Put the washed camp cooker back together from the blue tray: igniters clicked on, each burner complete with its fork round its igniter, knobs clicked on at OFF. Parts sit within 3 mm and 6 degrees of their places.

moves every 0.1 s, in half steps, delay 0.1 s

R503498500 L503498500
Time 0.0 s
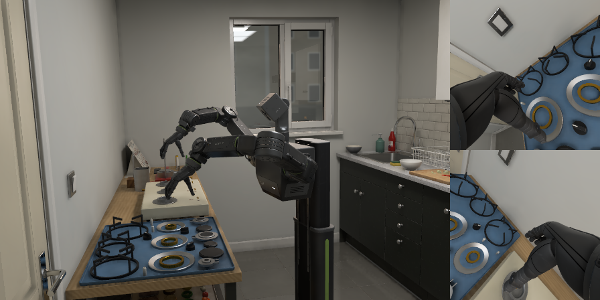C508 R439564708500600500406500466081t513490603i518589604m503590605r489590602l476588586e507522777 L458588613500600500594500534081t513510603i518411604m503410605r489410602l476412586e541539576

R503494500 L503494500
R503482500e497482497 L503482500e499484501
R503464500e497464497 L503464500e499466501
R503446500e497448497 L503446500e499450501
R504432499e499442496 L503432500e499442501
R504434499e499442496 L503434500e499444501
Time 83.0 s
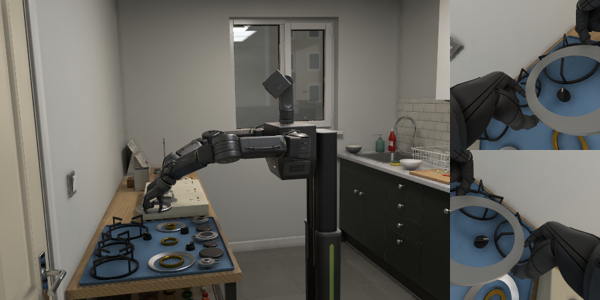C508 R420611679501600494401500488026t512513604i513566605m505536563r492534555l482533550e486551745 L425611640499600506599500512026t513487604i513435605m505463563r492466556l482467550e505542595

B502489493
Li500502501 B502489493
Rt507503500 B503489493
B503490492
Li501502500 B502490493
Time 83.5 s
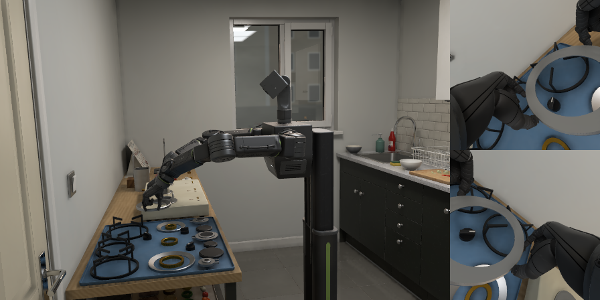C508 R418611689501600494400500491025t512513605i513566605m505536563r492534555l482533550e486551754 L422611651499600506600500509026t513487604i512434606m505463563r492466556l482467550e500542603

B502490493
B502489493
B502490493
B502490494
B502491494
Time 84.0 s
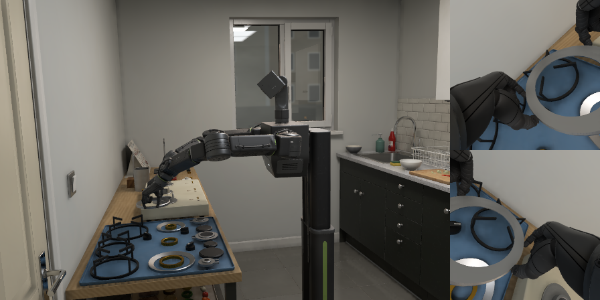C508 R417611698501600494400500494025t513513605i513566605m505536563r492534555l482533550e486551761 L419611660499600506600500506026t512487604i512435606m505463563r492466556l482467550e497542611

B502492494
Li501502499 B502493495
B502493495
Lt506497501 B502493496
Lt507497501 B501494496
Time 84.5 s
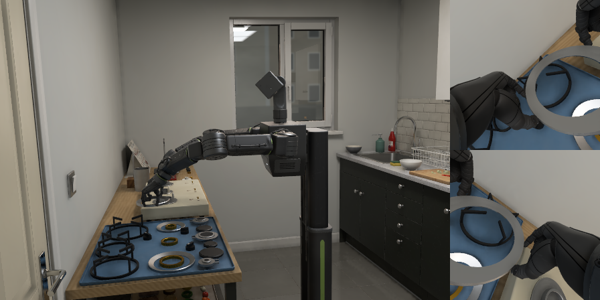C508 R416611706500600494400500496025t513513605i513566605m505536563r492534555l482533550e487551767 L417611667500600506600500504026t512487604i513435605m505463563r492466556l482467550e494542617

B501495497
B501496497
Li501502500 B501496497
hold
Lt506497499 B500498499
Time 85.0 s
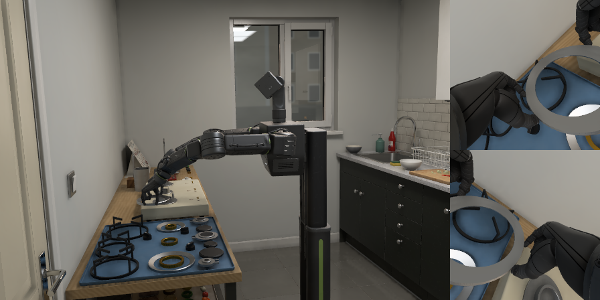C508 R415611711500600494400500497025t513513605i513566605m505536563r492534555l482533550e487551771 L416611672500600506600500503025t513487605i513434605m505463563r492466556l482467550e492542620

hold
Lt506498499 B501495497
Li501502501 B504485489
B507469479
B509456471
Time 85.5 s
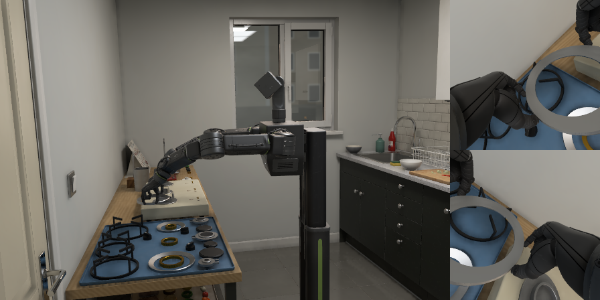C508 R415611714500600494400500498025t513513605i513566605m505536563r492534555l482533550e487551775 L415611676500600507600500502026t513487604i513434605m505463563r492466556l482467550e490542624

B510449466
Rt506503500 B510451467
B508459472
Li501502499 B505474482
B502489492
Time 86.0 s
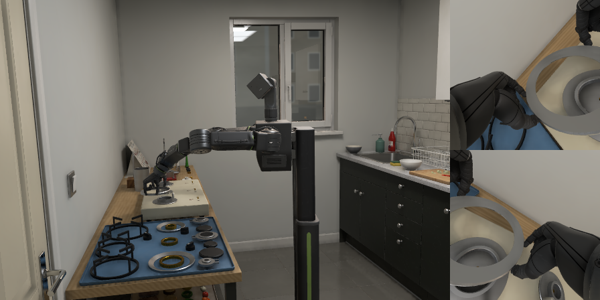C508 R412612760500600493400500510025t513513605i513566605m505536563r492534555l482533550e491551809 L408612722500600505600500491026t513487604i513434606m505463563r492466556l482467550e478542658

R505494476 B504492494
Li500503500 B509483488
B516469479
Ri500497499 Lt506498500 B521458471
B525449465
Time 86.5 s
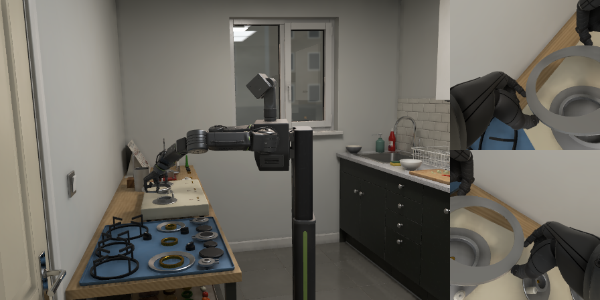C508 R411611771499600495401500514025t513513605i513566605m505536563r492534555l482533550e492551822 L406611733500600507599501486026t513487604i513435605m505463563r492466556l482467550e472542673

B527443462
Ri501498500 B528441461
B527443461
B526447463
Rt506503499 Li501502499 B523453467
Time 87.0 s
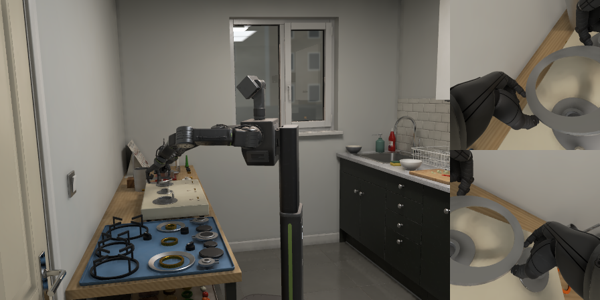C508 R409612828498600494404500527025t513513605i512565605m505536563r492534555l482533550e496551863 L398612791502600506596500473026t513487604i512435605m505463563r492466556l482467550e455542718

Lt506497500 B519461473
Li501501500 B514472480
B508484489
hold
hold
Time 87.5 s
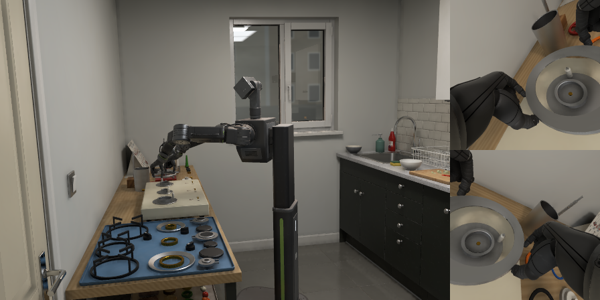C508 R412612862498600493407500536025t513513604i513565605m505536563r492534555l482533550e501551889 L398612826502600505593500464026t513487604i512434605m505463563r492466556l482467550e448542747

hold
Rt506502500
Ri501498501
Li501503500
Rt506502501
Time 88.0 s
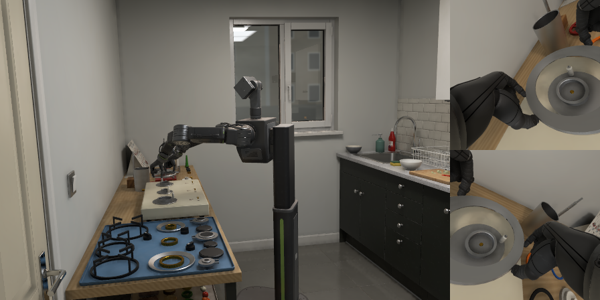C508 R412611860498600494407500536025t513513604i513565605m505536563r492534555l482533550e501551889 L398611824502600506593500464026t513487604i513434605m505463563r492466556l482467550e448542747

Ri501498500
hold
hold
hold
Ri501499499 Lt505498501
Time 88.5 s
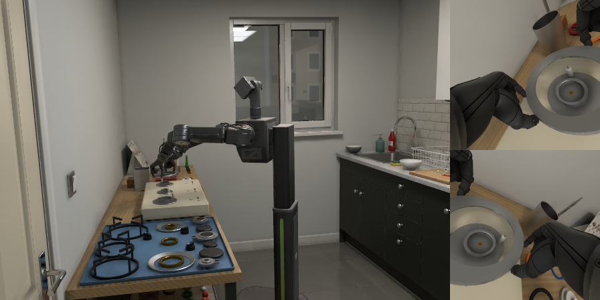C508 R412611860498600494407500536025t513513605i513565606m505536563r492534555l482533550e501551889 L398611824502600506593500464025t513487604i513434605m505463563r492466556l482467550e448542747

hold
Rt505502499
hold
R503500494 L506500503
R504508496i500498500 L507508504t506498499
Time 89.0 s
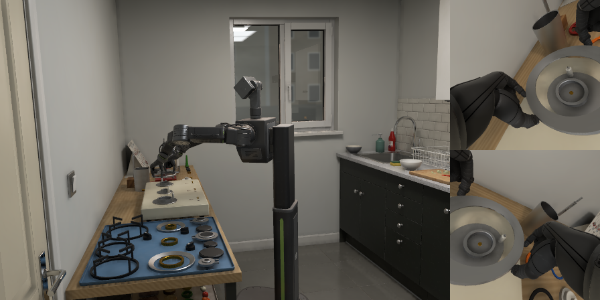C508 R412611860498600494407500536025t513513604i513566605m505536563r492534555l482533550e501551889 L398611825502600506593500465026t513487605i513435605m505463563r492466556l482467550e448542747

R506516497 L507516504
R504524496 L506524506500502500500t505498499i501502500
R504530496 L504530504
R503534494499502501500 L504534504
R502534496 L506534503t505497500
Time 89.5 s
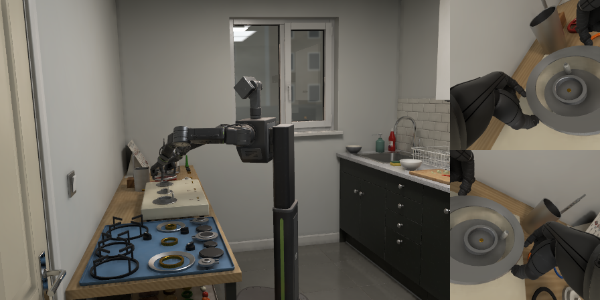C508 R412616861498600494407500536025t513513604i512566605m505536563r492534555l482533550e501553889 L398616825502600506593500464026t513487604i513435605m505463563r492466556l482467550e448544748

R502534496t506501500 L506534503
R502534496500500500500i501499501 L506534503
R503534494 L506532503
R503530494 L504528502
R503526494i501498500 L504524502
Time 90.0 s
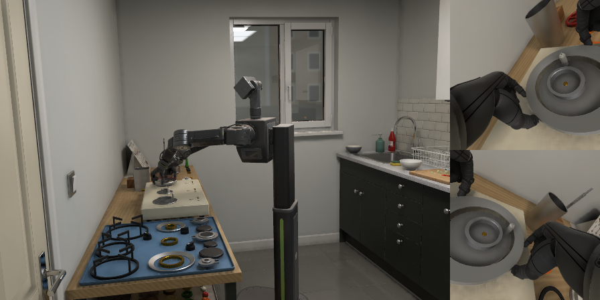C508 R412623861498600494407500536025t513513604i512566606m505536563r492534555l482533550e501557888 L398623825502600505593500464025t513487604i513434605m505463563r492466556l482467550e448549750

R500518494t506501501 L506518503
Lt505498500
Li500502500
hold
Rt505502500i501499500
hold
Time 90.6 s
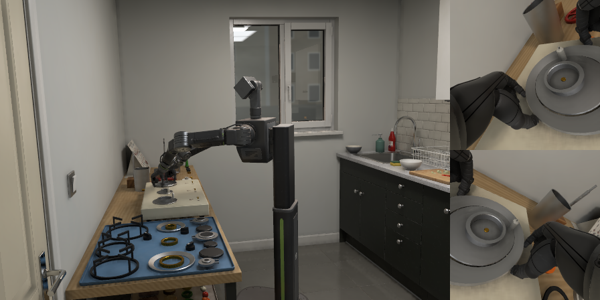C508 R412626861498600494407500536026t513513605i513565606m505536563r492534555l482533550e501560887 L398627825502600506593500464026t512487604i512434605m505463563r492466556l482467550e448552750

Rt505502499
R506498500 L501498499
R507498504t505502499i501499499 L502498493e498498504
R510496510t505502500e503494506 L499498487e500496497
R510496513i500500499 L497498486
R508494511 L496496484
R507494510t498500500i499501500 L497494486t499500500i500499500
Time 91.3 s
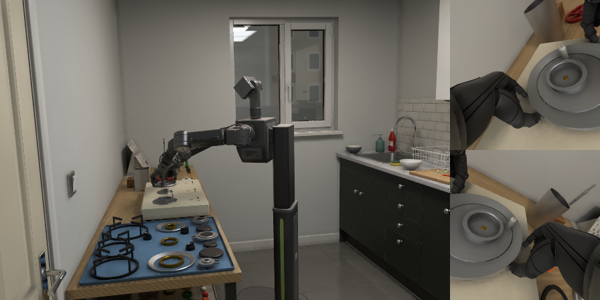C508 R413626862498600494407500536023t517514604i513565605m505536563r492534555l482533550e502559888 L398626823502600506593500464023t517485604i513436605m505463563r492466556l482467550e448551750

R504486507t496499500i499501501 L499486490t496502500
R504476504 L503476494
R504456502t497499500 L503456497i500499500
R506440497500502500500 L504440496500504500500
R515434478499510501500t499499500 L506438480503516497500t499500500
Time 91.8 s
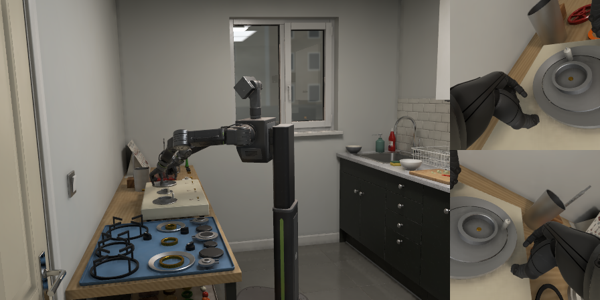C508 R413622864497600493407500537025t513514604i512566606m505536563r492534555l482533550e503557890 L397622822502600506593500464025t514487604i513435605m505463563r492466556l482467550e448549747

R529442455497518503500 L511446459506528497500e500466442
R541458433497526503500e492478494 L512464447507536496500e501478426
R547476419494532503500e485488484 L511478442506536497500e504488429
R548490415494534503500e479496476 L511490451506530497500e505498442
R548498418494532503500e477498470 L509496463504522499500
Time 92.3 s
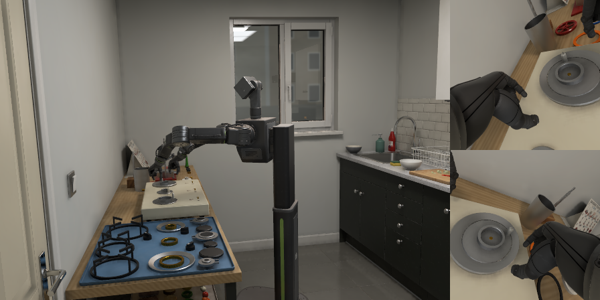C508 R420612853495600492413500550025t513513604i512566606m505536563r492534555l482533550e503552890 L399614814505600508584500446025t513487604i513435605m505463563r492466556l482467550e448543736

R540504434496524501500e475494468 L509502475503516497500
R531510454497516500500e478492471 L507504482501510499500
R519510474e486494483 L507504487
Re493498490 L504500493500504500500
hold
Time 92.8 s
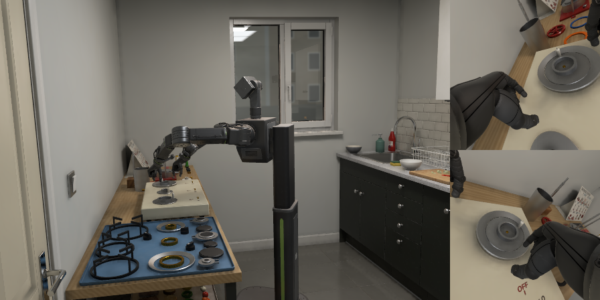C508 R426614842492599490421500562025t513513604i512566606m505536563r492534555l482533550e499550885 L400614809507599509579500438025t513487604i513435605m505463563r492466556l482467550e449543729

L503498500
hold
hold
hold
hold
B498503500
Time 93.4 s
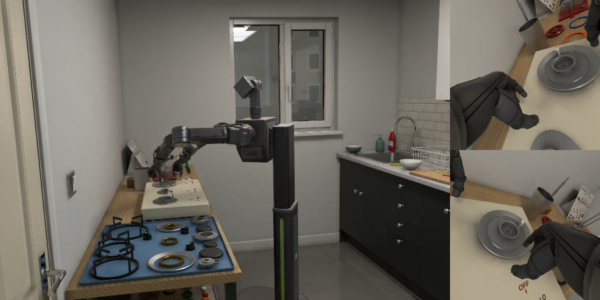C508 R426614841493599490421500562025t513513604i512566606m505536563r492534555l482533550e499550885 L400614809507599509578500438025t513487604i513435605m505463563r492466556l482467550e449543729

B495509500
B491516500
B487523500
B483529499
B480535499
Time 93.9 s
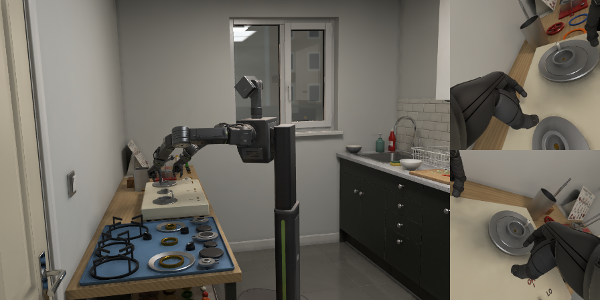C508 R427614834493599490421501562025t513513604i512566606m505536563r492534555l482533550e500550879 L401614801507599509578500438025t513487604i513435605m505463563r492466556l482467550e450543722

B477541499
B474547500
B471551500
B469555499
B467558499
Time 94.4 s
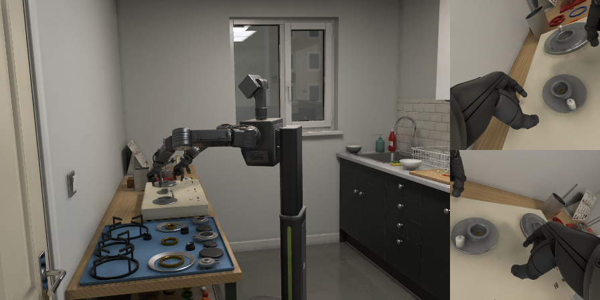C508 R432614807493599490422501562025t513513604i512566606m505536563r492534555l482533550e504550853 L405614774507599509578500437025t513487604i513435605m505463563r492466556l482467550e454543697

B465561499
B464563499
B464564499
B464564499
B464564500
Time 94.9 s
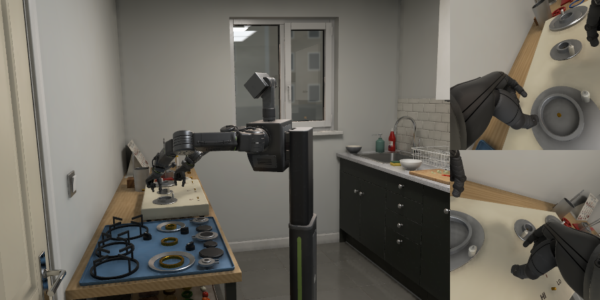C508 R438614770493599490422500562025t513513604i512566606m505536563r492534555l482533550e510550817 L411614737507599509578500437025t513487604i513435605m505463563r492466556l482467550e459543661

B464563499
B465560499
B467557499
B469554500
B472551499
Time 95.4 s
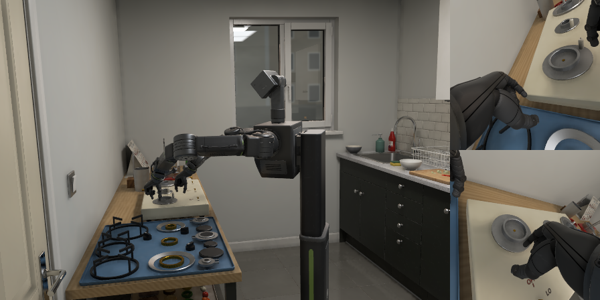C508 R443614733493599490422500563025t513513604i512566606m505536563r492534555l482533550e516550780 L417614701507599509578500437025t513487604i513435605m505463563r492466556l482467550e465543624

B474546499
B477540499
B480534500
B484529500
B488522500
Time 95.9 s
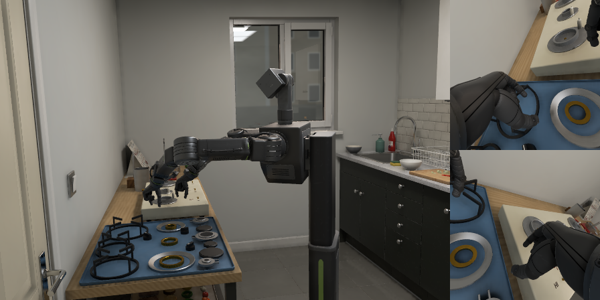C508 R447614709493599490422500563025t513513604i512566606m505536563r492534555l482533550e520550754 L421614677507599509577500437025t513487604i513435605m505463563r492466556l482467550e469543598

B492515500
B495508500
hold
hold
hold
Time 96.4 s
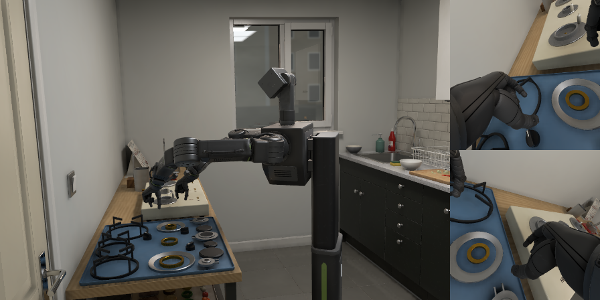C508 R448614703493599490422500563025t513513604i512566606m505536563r492534555l482533550e521550746 L421614671507599509577500437025t513487604i513435605m505463563r492466556l482467550e470543590

hold
hold
R503510500 L504510502
R503524506e496502496 L504524504
R504548510e496512493 L504546507
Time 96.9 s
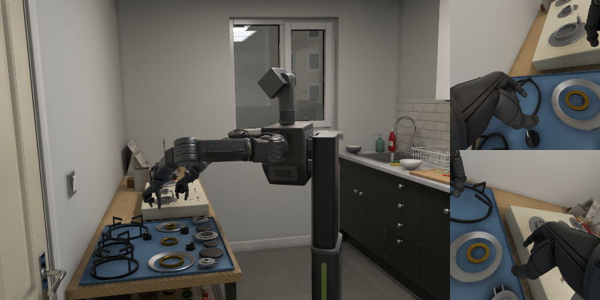C508 R448615703493599490422500563025t513513604i512566606m505536563r492534555l482533550e521550746 L421615671507599509577500437025t513487604i513435605m505463563r492466556l482467550e470543590

R503562509e493522490 L504564507
R503570506e493532487 L504568504
R503568503 L504568502
R503552500501500501500 L503552500
R504538499 L504538499
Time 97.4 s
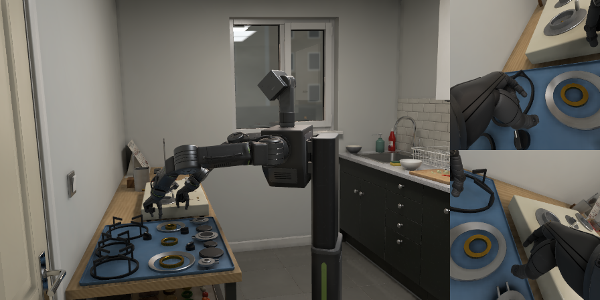C508 R448627704493599490422501563025t513513604i512566606m505536563r492534555l482533550e520555744 L422627672508599509577500437025t513487604i513435605m505463563r492466556l482467550e469551593

R503522500 L504522499
R503510500
L503502500
hold
hold
R499512496 L508510509501500499500
